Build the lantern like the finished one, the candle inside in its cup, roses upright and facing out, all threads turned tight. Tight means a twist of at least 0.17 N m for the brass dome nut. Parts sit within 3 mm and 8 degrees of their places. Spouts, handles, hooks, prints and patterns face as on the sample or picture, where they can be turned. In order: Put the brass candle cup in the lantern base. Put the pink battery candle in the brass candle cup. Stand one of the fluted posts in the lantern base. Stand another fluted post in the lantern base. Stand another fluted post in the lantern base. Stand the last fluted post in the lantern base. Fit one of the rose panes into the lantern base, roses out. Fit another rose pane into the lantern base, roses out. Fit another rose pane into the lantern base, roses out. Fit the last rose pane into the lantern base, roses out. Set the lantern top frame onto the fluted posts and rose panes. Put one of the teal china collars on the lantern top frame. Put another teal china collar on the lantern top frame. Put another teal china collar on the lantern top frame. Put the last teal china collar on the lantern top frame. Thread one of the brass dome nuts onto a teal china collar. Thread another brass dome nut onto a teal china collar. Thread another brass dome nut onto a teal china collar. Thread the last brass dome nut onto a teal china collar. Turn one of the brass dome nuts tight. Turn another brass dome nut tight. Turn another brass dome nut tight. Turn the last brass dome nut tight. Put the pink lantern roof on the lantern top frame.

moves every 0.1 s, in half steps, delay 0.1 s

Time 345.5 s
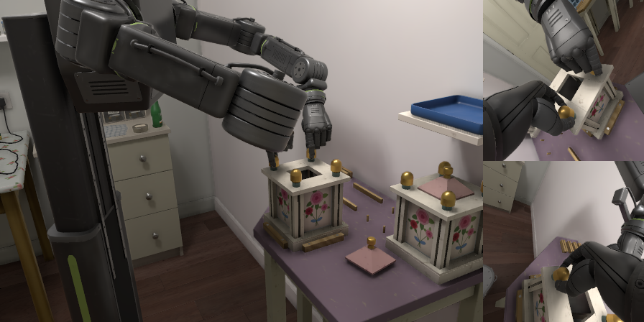C522 R511595482499600497542503591008t509526603i514557605m506536556r492534551l482533546e501539388 L535595494501600503508497600008t515474604i514443605m505464558r492466552l482467547e500532575

R502494501505484496500t502498500i500501500e509474494 L498494496496484502500t499502500i500499500
R498496499501412498500t501498500i500502500 L497496498500412500500
R496498499500378500500i500501500 L496498499500378500500
R498496499502370501500 L494498498498370499500i499501500e456506545
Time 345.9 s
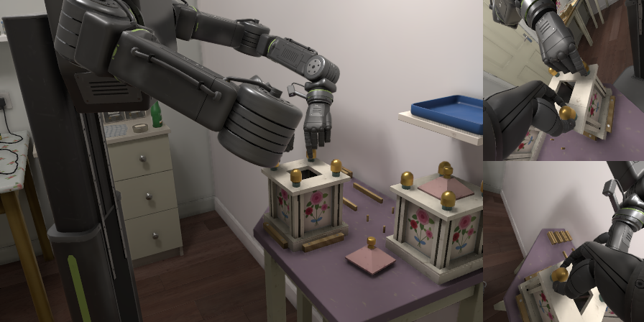C522 R511595483499600498552502585012t512522604i513558605m506536558r492534552l482533547e501541388 L536594493500600502520498598012t514477604i513441605m505464559r492466553l482467548e501532574

R504494498504374501500t500499500m500500501 L495496497496372499500
R509492501504376501500t501503501i499501500m500500505r500500504l501499503 L496496495497372498500t499501500i500501500m500500503r500500502l500500502
R506494502504370501500t501503500i500496499m500500504r500500503 L499494494498366496500t499494499i501507499m500500502l500500501
R499492504506404502500t502510498i501488497m500500501r500501501l500500501 L502494497496402495500t500486496i502515496m500499499r500499499l500500499
